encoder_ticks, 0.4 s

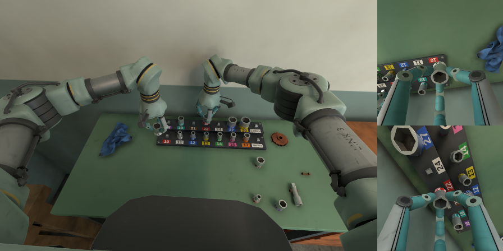R joints 83 6 -102 51 -112 89 76, 617 -45 84, -1 2 -100, -55 83 2, 24, tips 0 -19 144, 18 10 145, -18 10 145. L joints 75 32 -81 97 -140 114 136, 514 154 127, 0 1 -100, -35 94 1, 26, tips 0 21 145, 19 -12 145, -17 -10 144. Torso joints 474. Base. Camera 105 6 645, 63 4 -78, 6 -100 0
2997,2114,883,2634,770,3064,2914,24,0,-19,144,18,10,145,-18,10,145,2901,2414,1131,3147,451,3340,3599,26,0,21,145,19,-12,145,-17,-10,144,474,0,0,2048

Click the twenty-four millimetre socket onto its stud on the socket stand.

2964,2097,883,2588,768,3039,2902,9,0,6,129,-19,-8,116,19,-9,115,2901,2413,1130,3142,452,3339,3596,12,0,-11,125,-17,13,113,17,10,117,474,0,0,2048
